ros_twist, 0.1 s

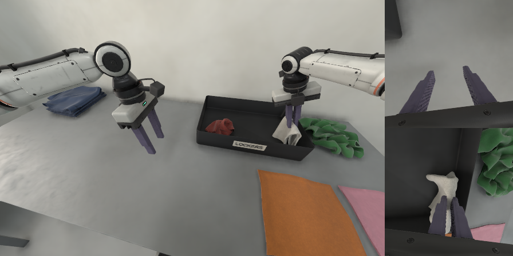R 597 -368 121, -5 -39 -92, -12 -91 40, 9. L 424 160 143, -2 -15 -99, -99 12 0, 60. Base. Head 6 43. Camera 152 8 475, 73 7 -68, 10 -100 0

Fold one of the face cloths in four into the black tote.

right_twist: {linear: {x: 0.005, y: 0.049, z: -0.058}, angular: {x: -0.10, y: 0.02, z: 0.00}}
right_gripper: {position: 0.005}
left_twist: {linear: {x: 0.000, y: 0.000, z: 0.000}, angular: {x: 0.00, y: 0.00, z: 0.00}}
left_gripper: {position: 0.060}
cmd_vel: {linear: {x: 0.000, y: 0.000}, angular: {z: 0.00}}
head: {pan: 0.00, tilt: 0.00}
